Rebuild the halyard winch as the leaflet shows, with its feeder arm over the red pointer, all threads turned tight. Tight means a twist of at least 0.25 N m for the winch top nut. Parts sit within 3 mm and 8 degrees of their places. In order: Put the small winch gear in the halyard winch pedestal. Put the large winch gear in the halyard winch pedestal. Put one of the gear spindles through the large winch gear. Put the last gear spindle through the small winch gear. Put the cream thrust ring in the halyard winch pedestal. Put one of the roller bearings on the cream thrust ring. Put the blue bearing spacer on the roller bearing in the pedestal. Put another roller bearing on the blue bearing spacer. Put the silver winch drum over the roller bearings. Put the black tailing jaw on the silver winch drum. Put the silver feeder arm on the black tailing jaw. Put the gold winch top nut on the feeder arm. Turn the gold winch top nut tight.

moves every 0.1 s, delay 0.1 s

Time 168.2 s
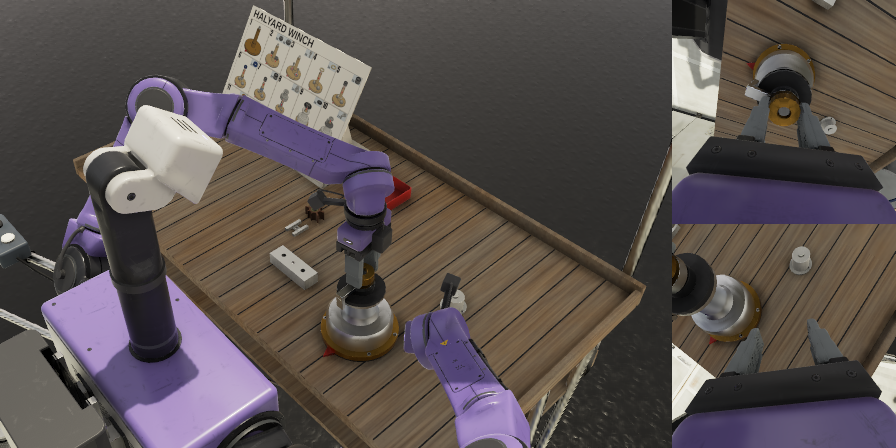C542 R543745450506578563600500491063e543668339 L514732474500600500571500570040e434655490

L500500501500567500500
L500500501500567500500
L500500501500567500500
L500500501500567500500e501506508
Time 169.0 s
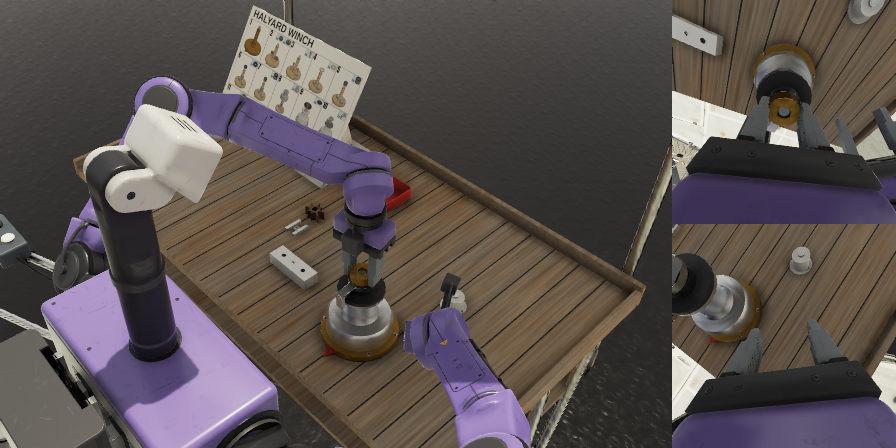C542 R543745450506577563600500491063e543668339 L514732474500600500570500429040e435661497

L500499501500567500500
L500499501500567500500
L500499501500567500500
L500499501500567500500e500504503
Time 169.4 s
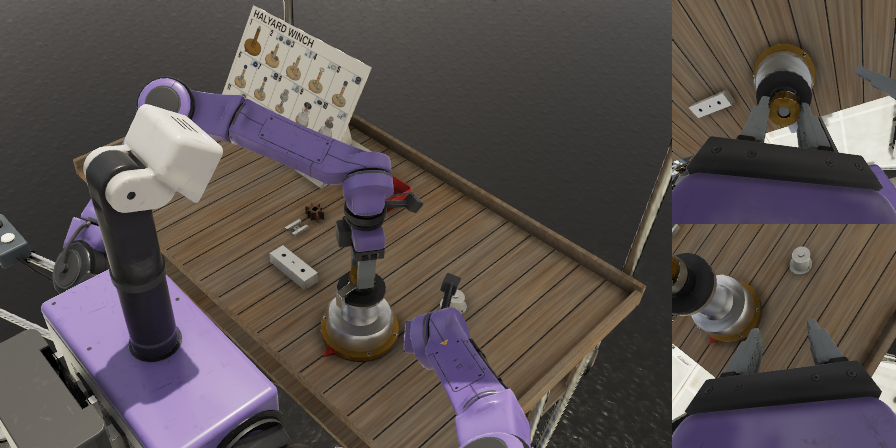C542 R543745450506578563600500491063e543668339 L514732474500600500500500400040e435663499

L500499501500567500500
L500499501500567500500
L500499501500567500500
L500499501500568500500
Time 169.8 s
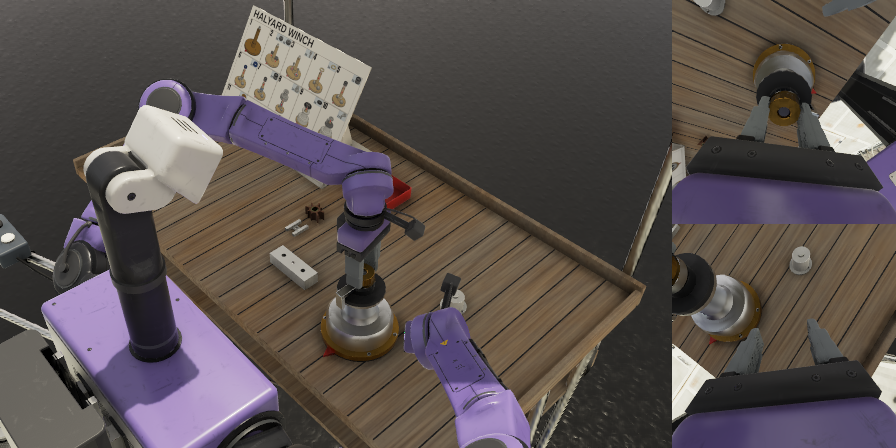C542 R543745450506577563600500491063e543668339 L514732474500600500430500429040e435665500

L500499500500568500500
L500499500500568500500
L500499500500567500500
L500499500500567500500
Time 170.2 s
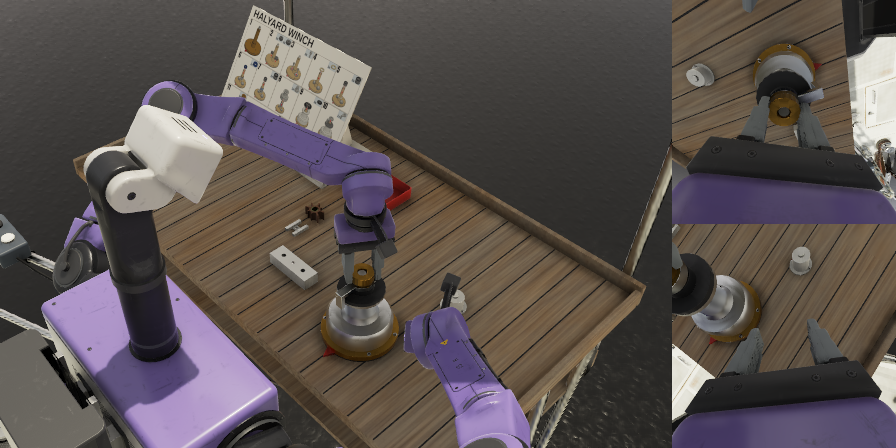C542 R543745450506578563600500491063e543668339 L514732474500600500400500510040e436667502

L500499501500567500500e500501501
L500499501500567500500
L500499501500567500500
L500499501500564500500
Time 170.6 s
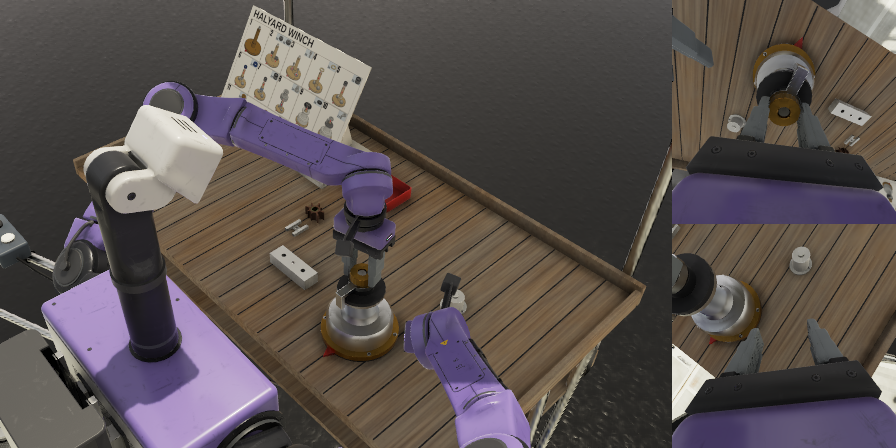C542 R543745450506577563600500491063e543668339 L514732474500600500429500570040e436668503

L500498501500546500500
L500498501500525500500
hold
hold
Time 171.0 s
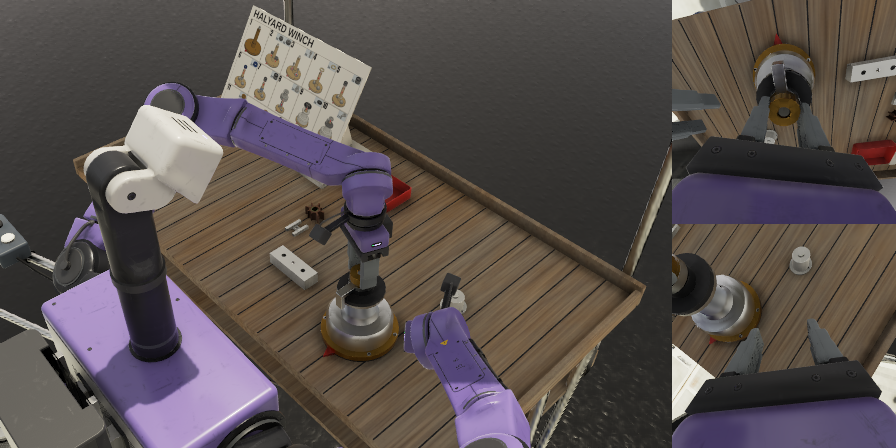C542 R543745450506578563600500491063e543668339 L514732474500600500463500593040e436668503

hold
L500499501500499500515
L500500501500496500500
L500500501500478500500
L500500501500457500500
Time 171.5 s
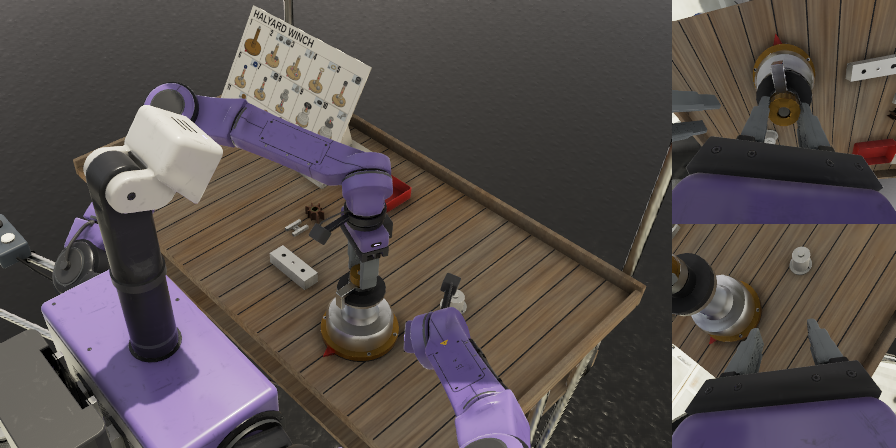C542 R543745450506577563600500491063e543668339 L514732474500600500457500591054e436668503

L500500500500440500500
L500500499500434500500
L500500499500433500500e500495496
L500500499500433500500
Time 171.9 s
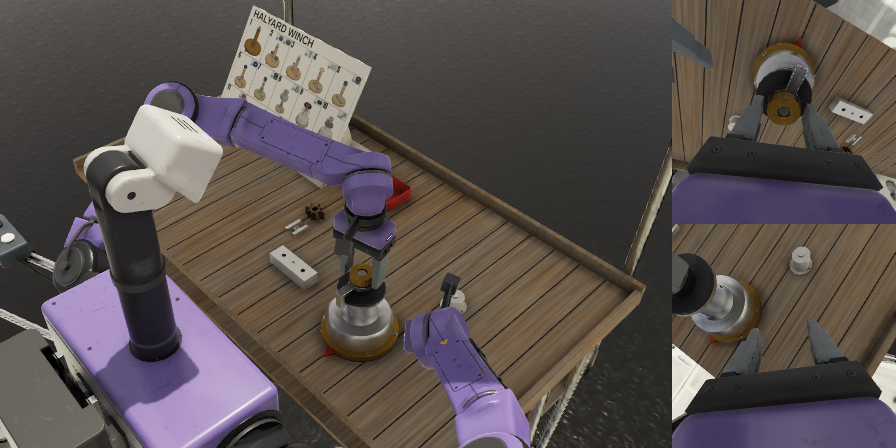C542 R543745450506578563600500491063e543668339 L514732474500600500408500540055e436667502

L500500500500433500500
L500500500500433500500
L500500500500433500500
L499500500500433500500
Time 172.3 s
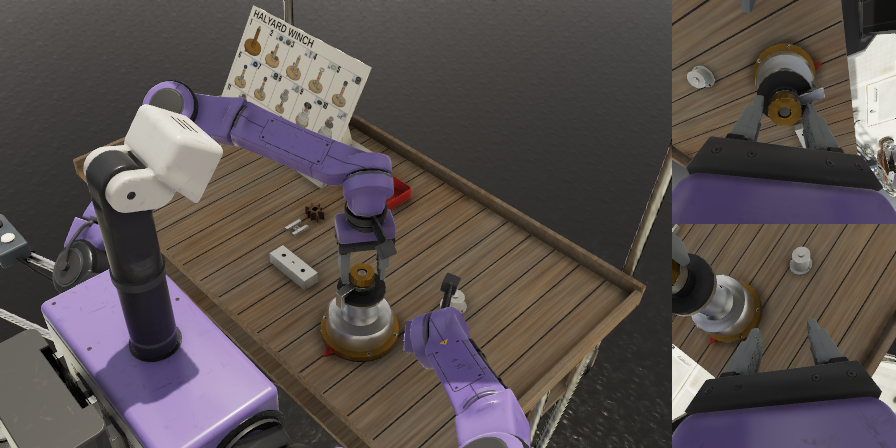C542 R543745450506578563600500491063e543668339 L514732474500600500411500455055e436666501

L499500500500433500500e498494495
L499500500500433500500
L500500500500433500500
L500499500500433500500
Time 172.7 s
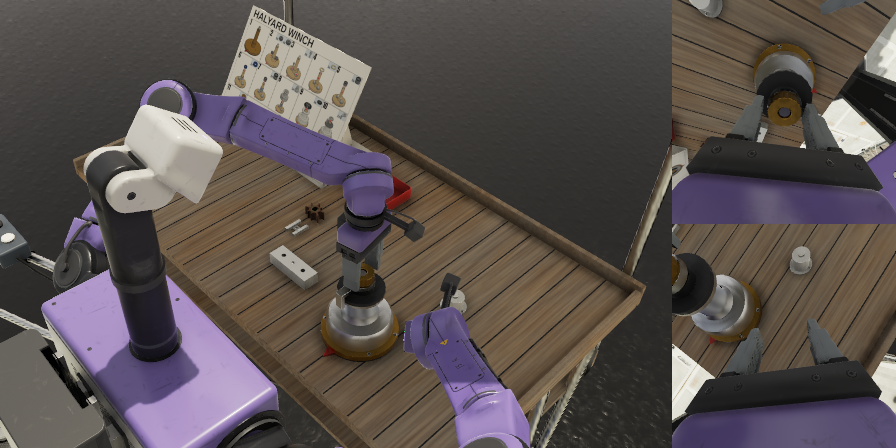C542 R543745450506578563600500491063e543668339 L514732474500600500459500409055e435664500

L500499500500433500500
L500500500500433500500
L500500500501433500500e499492493
L500500500501433500500
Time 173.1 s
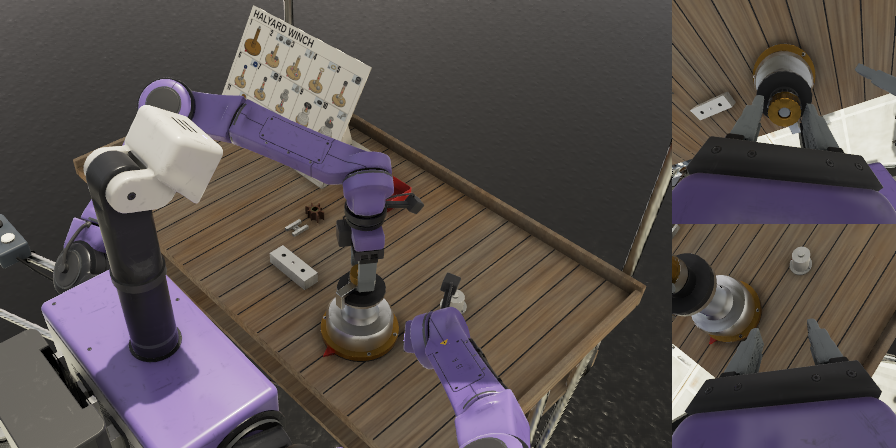C542 R543745450506578563600500491063e543668339 L514732474500600500535500406055e435663498

L500500500501432500500
L500500499500433500500
L500500500500433500500
L500499500500433500500e498491490
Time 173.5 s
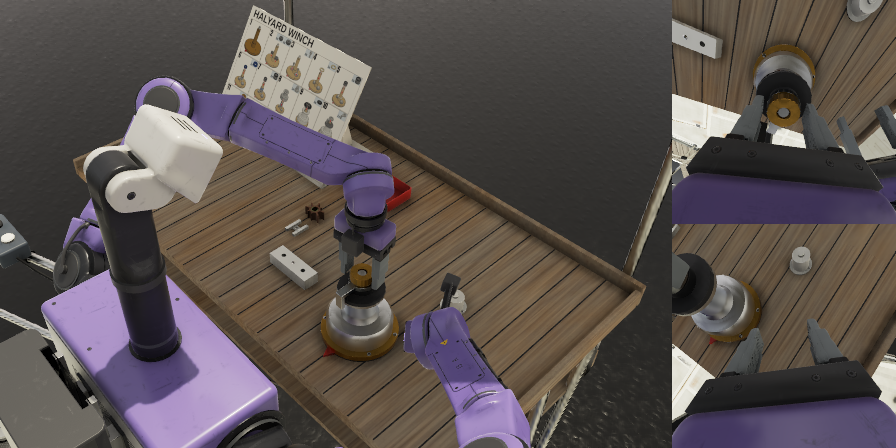C542 R543745450506578563600500491063e543668339 L514732474500600500591500459055e435660496

L500500500500433500500
L500499500500433500500
L499500500500433500500
L500500500500433500500
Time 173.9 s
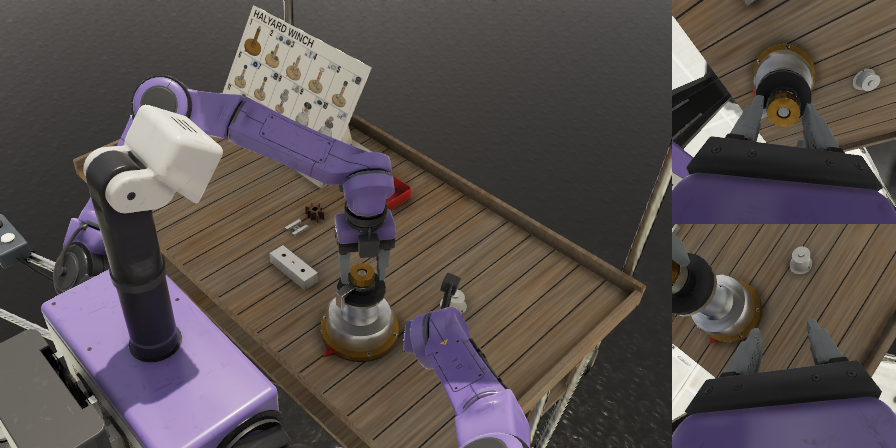C542 R543745450506578563600500491063e543668339 L514732474500600500594500535055e435657492

L499500500500432500500
L500500500500436500500e500490485
L500499500500454500500
hold
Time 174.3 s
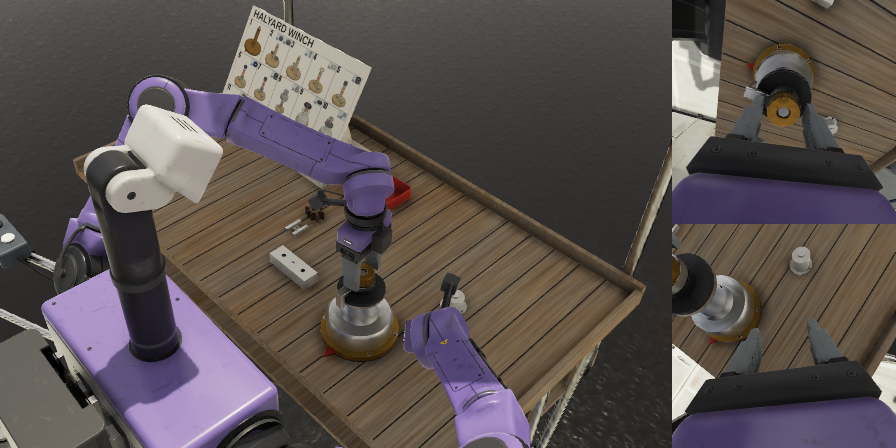C542 R543745450506578563600500491063e543668339 L514732474500600500547500588055e435654488

L500500500500492500500
L500500500500499500460
L500500500500500500460
L500500501500500500460
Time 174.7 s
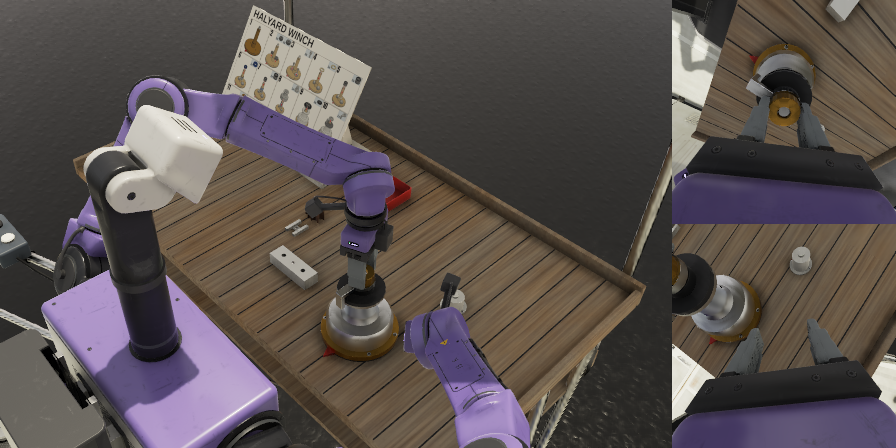C542 R543745450506578563600500491063e543668339 L514732474500600500540500592040e435654488

hold
L500500501500504500500
L500500501500522500500
L500500501500543500500
L500500501500559500500
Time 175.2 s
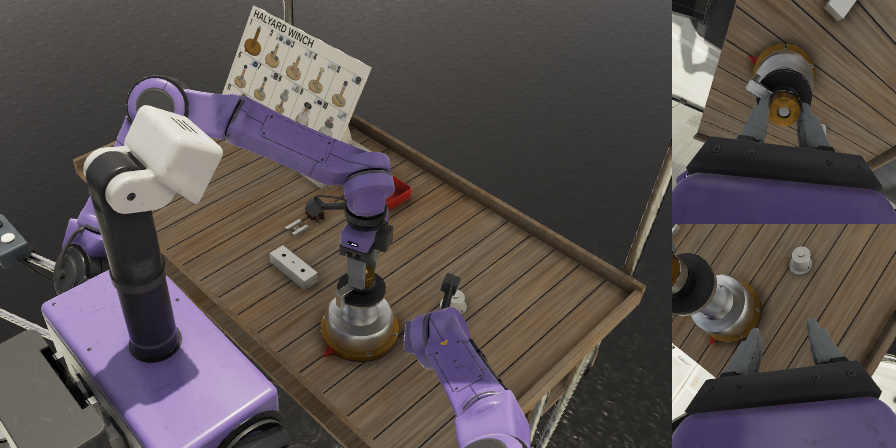C542 R543745450506577563600500491063e543668338 L514732474500600500558500582040e435655489

L500500501500565500500
L500500501500567500500
L500500501500567500500
L500500501500567500500
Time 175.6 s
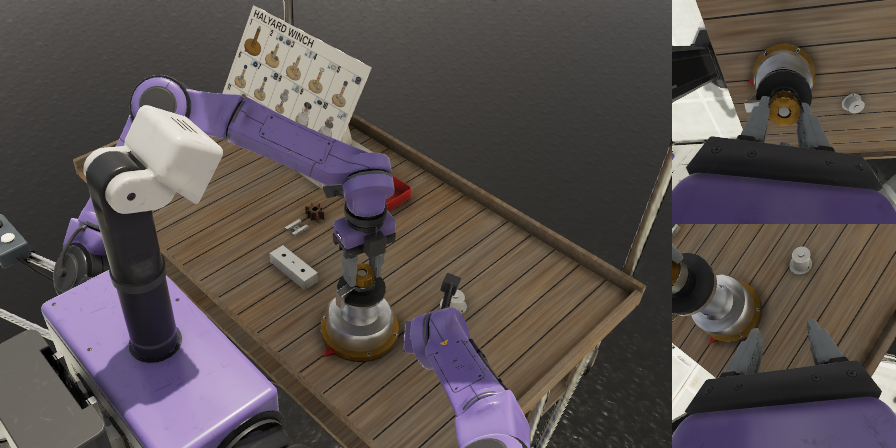C542 R543745450506577563600500491063e543668338 L514732474500600500596500529040e435658493

L500499501500567500500e500506508
L500499501500567500500
L500499501500567500500
L500499501500568500500
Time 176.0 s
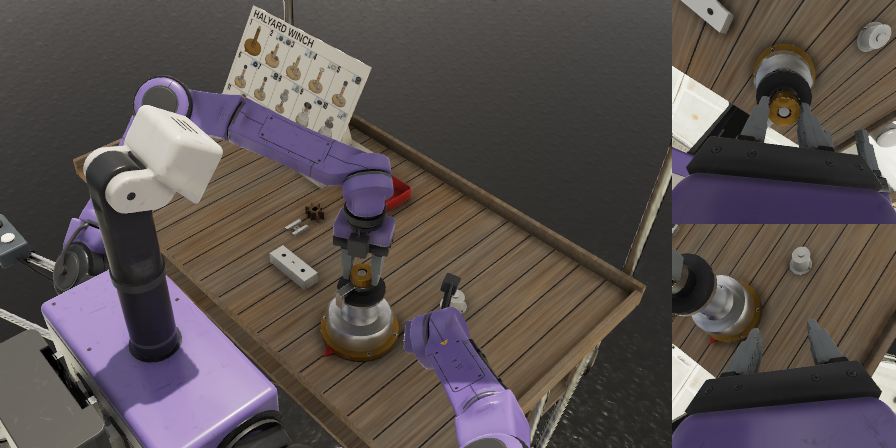C542 R543745450506577563600500491063e543668339 L514732474500600500583500445040e435661496

L500499501500568500500
L501499501500567500500
L501499501500567500500
L501499501500567500500
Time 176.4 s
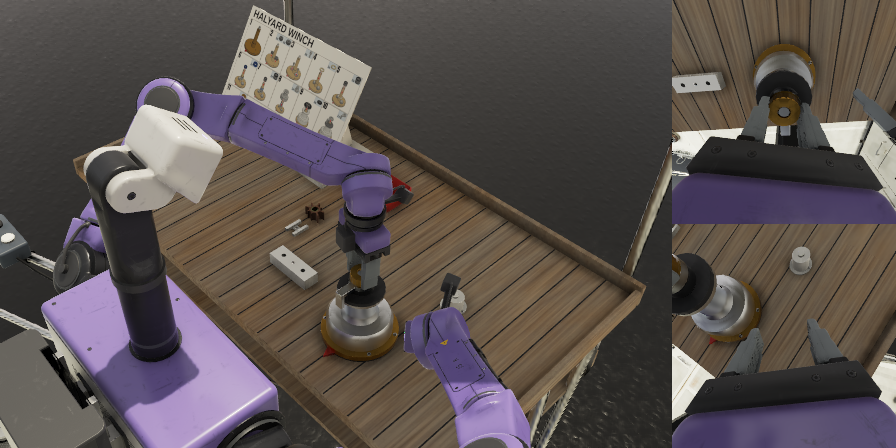C542 R543745450506578563600500491063e543668339 L514732474500600500520500402040e435663499

L501499501500567500500e501503503
L501499501500567500500
L501499500500567500500
L501499500500567500500
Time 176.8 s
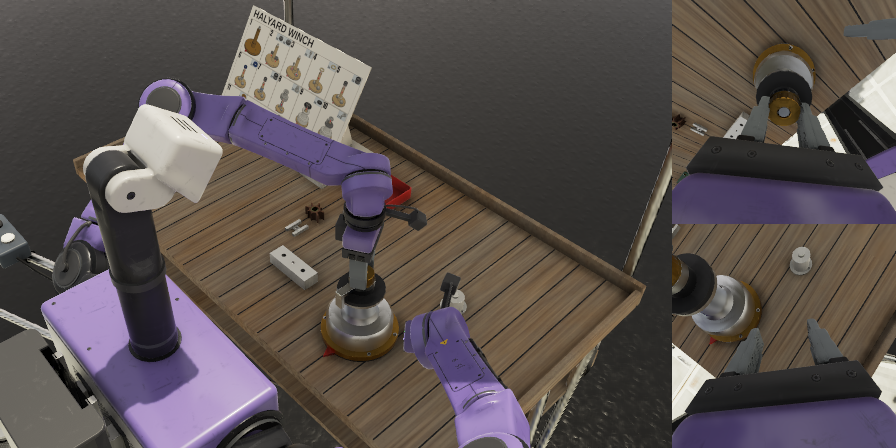C542 R543745450506577563600500491063e543668339 L514732474500600500454500411040e435665500

L501499500500567500500
L500499500500567500500
L500499500500564500500
L500499500500546500500
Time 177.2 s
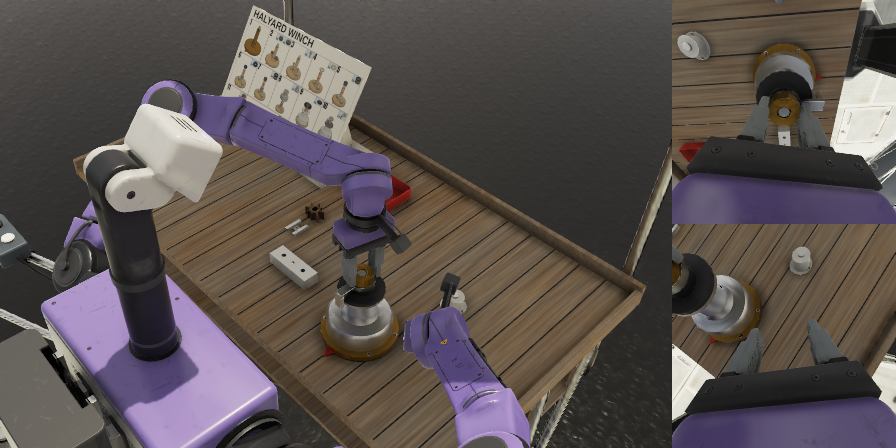C542 R543745450506578563600500491063e543668339 L514732474500600500405500469040e435666502

hold
hold
hold
L500499500500504500500
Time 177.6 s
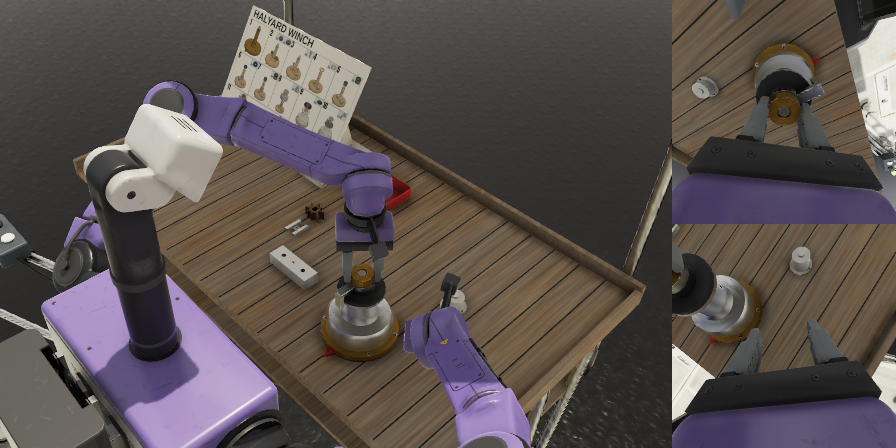C542 R543745450506578563600500491063e543668339 L514732474500600500400500496041e436667502

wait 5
L500498500
hold
hold
L500498500500503500517
hold
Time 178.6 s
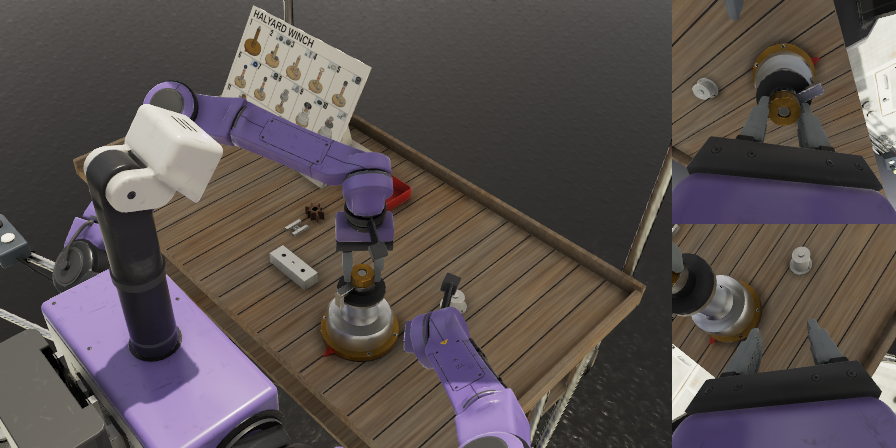C542 R543745450506578563600500491063e543668339 L514732474500600500400500497042e436667502

hold
hold
hold
hold
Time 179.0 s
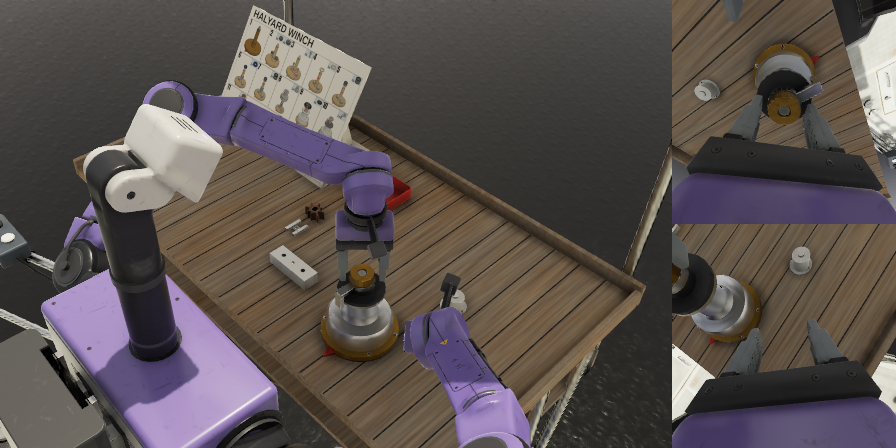C542 R543745450506578563600500491063e543668339 L514732474500600500400500500058e436667502

hold
hold
hold
L500501500
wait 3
L499488500
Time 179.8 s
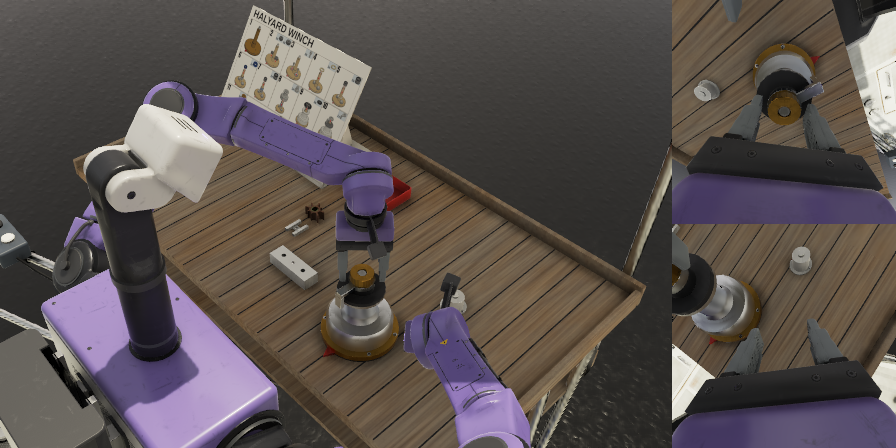C542 R543745450506578563600500491063e543668339 L514732474500600500400500500058e436667502

L498476501500500500536
L492462509
L484455517
L477453526
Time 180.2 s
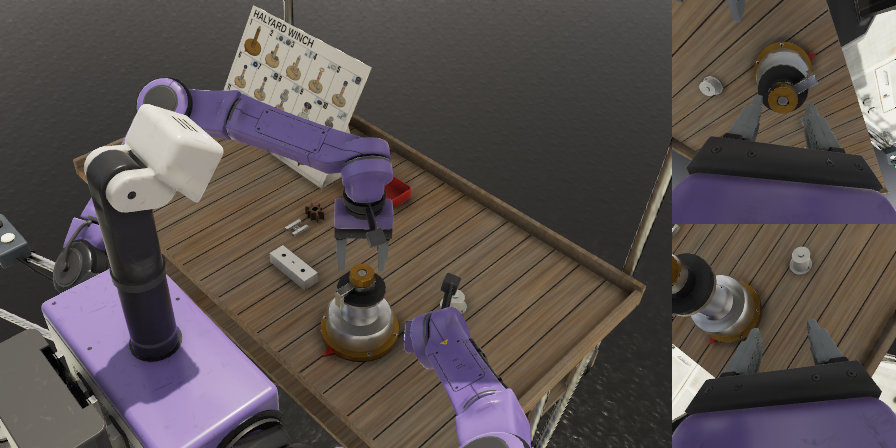C542 R543745450506577563600500491063e543668339 L512722477500600500400500500058e432663501

L473456530
L475464528
L480473522
L488484513
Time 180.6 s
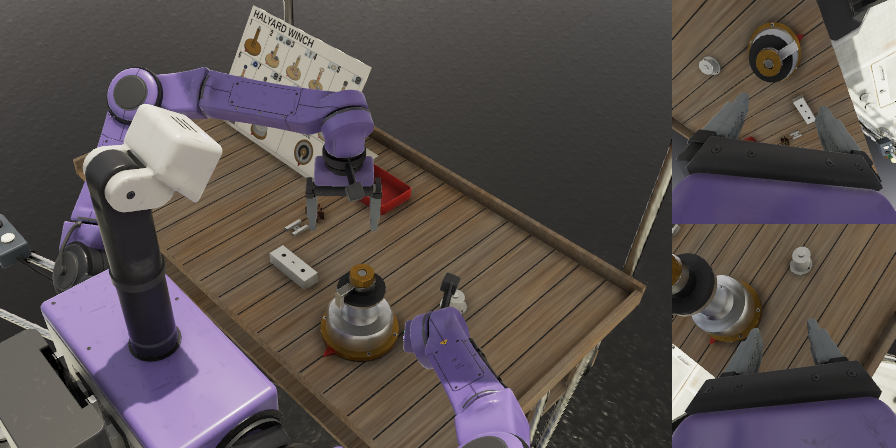C542 R543745450506578563600500491063e543668339 L504709486501600499400501500094e422660502

hold
hold
hold
hold
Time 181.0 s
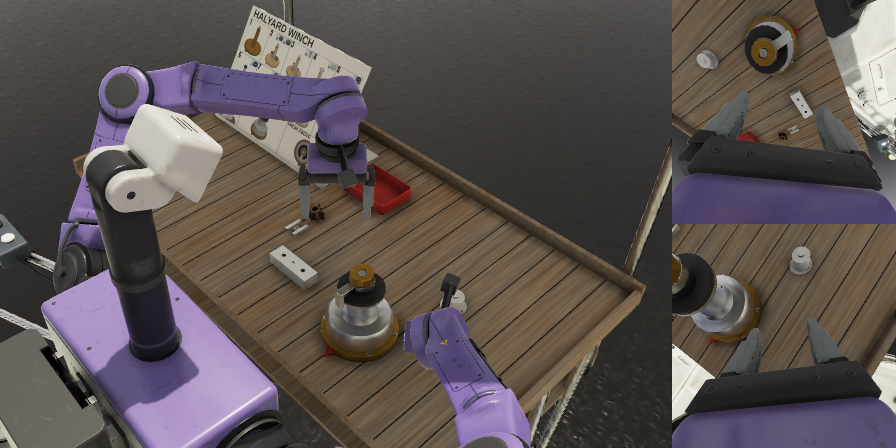C542 R543745450506578563600500491063e543668339 L503707487500600500400500500094e420659502

hold
hold
hold
hold
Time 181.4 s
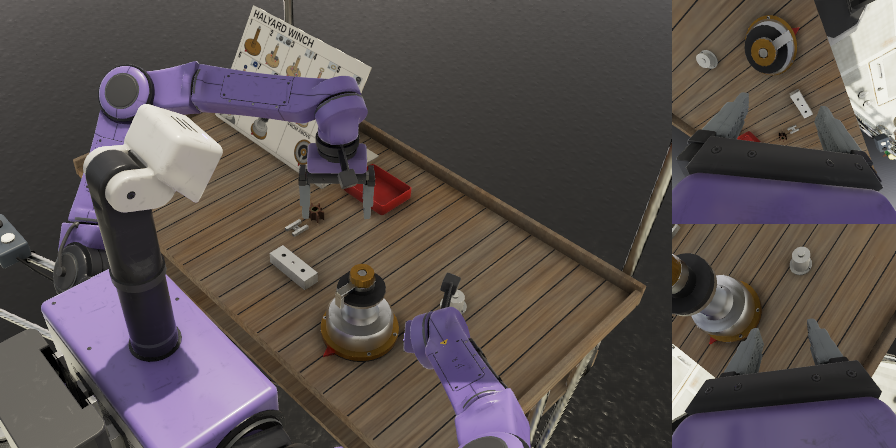C542 R543745450506578563600500491063e543668339 L502707487500600500400500500094e420659502

hold
hold
hold
hold
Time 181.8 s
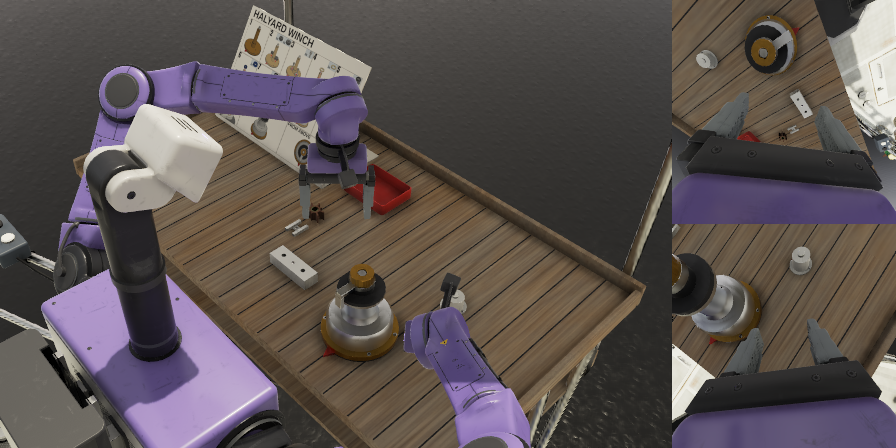C542 R543745450506578563600500491063e543668339 L503707487500600500400500500094e420659502

done
